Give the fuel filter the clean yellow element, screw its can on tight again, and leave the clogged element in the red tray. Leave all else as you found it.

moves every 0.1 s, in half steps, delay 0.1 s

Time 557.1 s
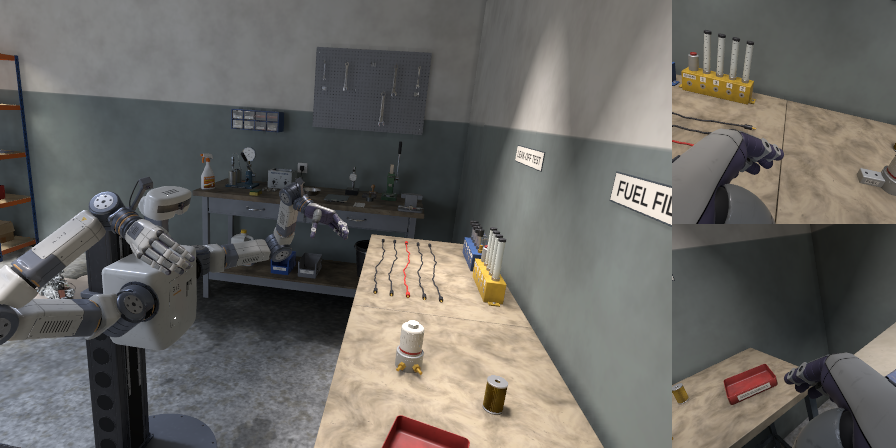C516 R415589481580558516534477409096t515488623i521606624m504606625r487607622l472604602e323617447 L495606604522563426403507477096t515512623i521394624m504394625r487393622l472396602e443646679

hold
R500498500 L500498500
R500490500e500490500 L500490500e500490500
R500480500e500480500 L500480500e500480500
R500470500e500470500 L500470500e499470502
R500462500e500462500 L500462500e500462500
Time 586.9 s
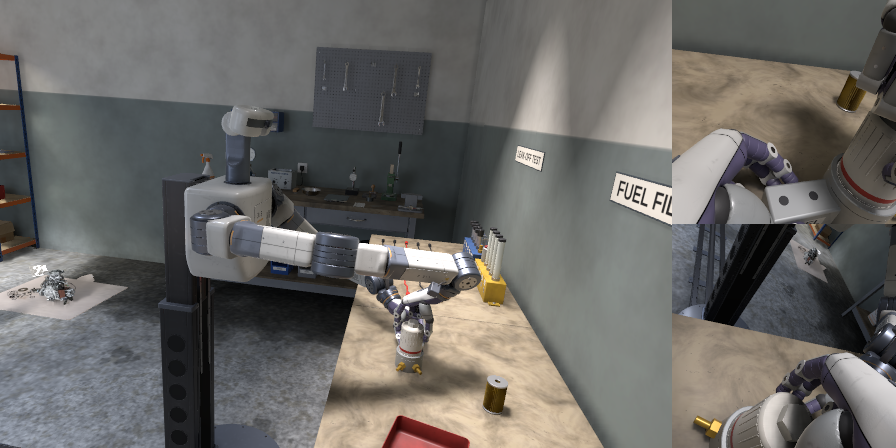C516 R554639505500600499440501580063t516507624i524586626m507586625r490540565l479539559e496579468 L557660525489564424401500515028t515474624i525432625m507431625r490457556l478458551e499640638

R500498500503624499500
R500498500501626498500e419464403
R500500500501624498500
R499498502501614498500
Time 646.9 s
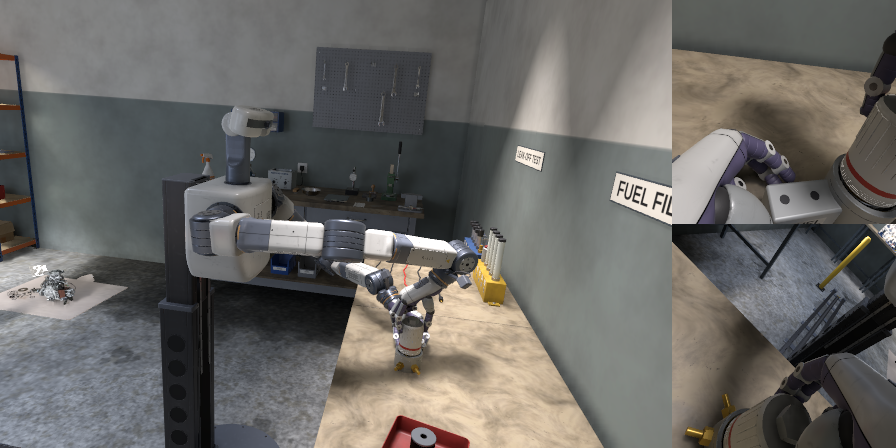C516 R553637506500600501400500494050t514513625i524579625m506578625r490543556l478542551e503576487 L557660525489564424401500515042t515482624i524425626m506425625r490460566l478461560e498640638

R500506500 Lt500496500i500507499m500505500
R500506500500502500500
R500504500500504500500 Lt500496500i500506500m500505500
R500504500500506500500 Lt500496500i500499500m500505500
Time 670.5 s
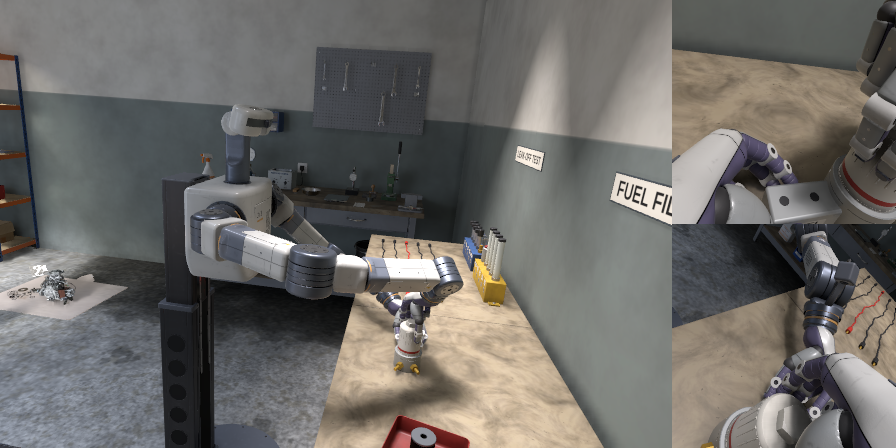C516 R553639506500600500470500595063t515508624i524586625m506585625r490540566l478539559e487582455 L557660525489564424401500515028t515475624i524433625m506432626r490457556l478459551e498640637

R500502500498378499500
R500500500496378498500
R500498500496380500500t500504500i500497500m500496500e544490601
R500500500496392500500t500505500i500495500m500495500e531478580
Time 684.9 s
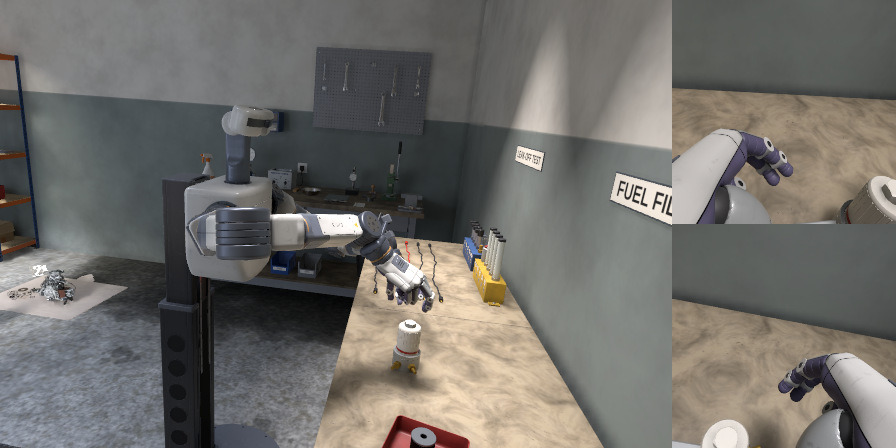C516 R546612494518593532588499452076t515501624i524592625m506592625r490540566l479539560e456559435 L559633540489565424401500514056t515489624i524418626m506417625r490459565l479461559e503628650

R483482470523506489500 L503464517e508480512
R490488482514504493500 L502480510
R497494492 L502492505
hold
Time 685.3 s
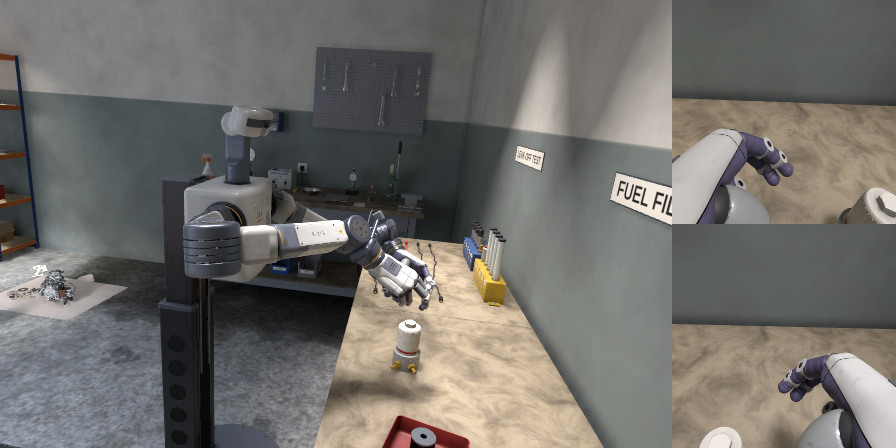C516 R543609489526586543586500448076t515501624i524592625m506592625r490540566l478539560e444565429 L559626543489565424401500515056t515489624i524418626m506417625r490459565l479461559e505624653

hold
hold
hold
hold
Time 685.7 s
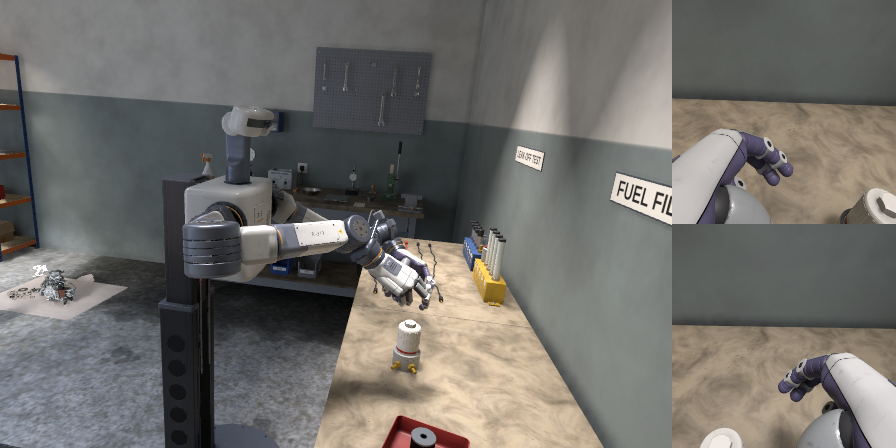C516 R543609489526587543586500448076t515501624i524592625m506592625r490540566l478539560e444565429 L559626543489564424401500515056t515489624i524418626m506417625r490459565l479461559e505624653

hold
hold
hold
hold
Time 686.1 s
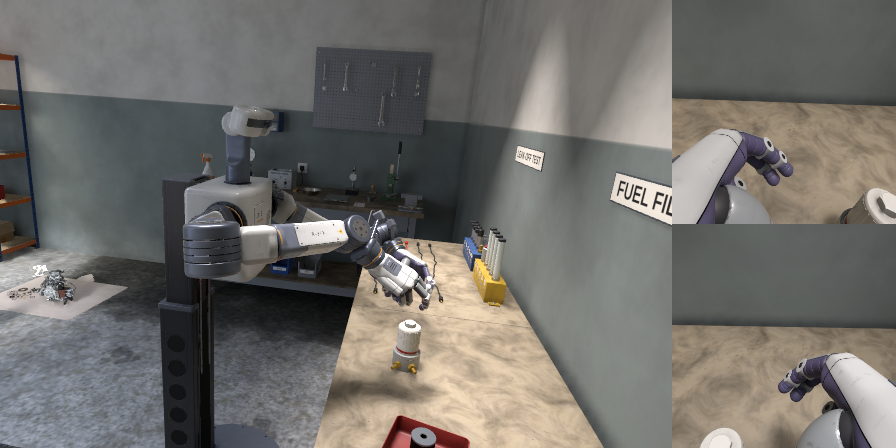C516 R543609489526587543586500448076t515501624i524592625m506592625r490540566l478539560e444565429 L559626543489564424401500515056t515489624i524418626m506417625r490459565l479461559e505624653

done
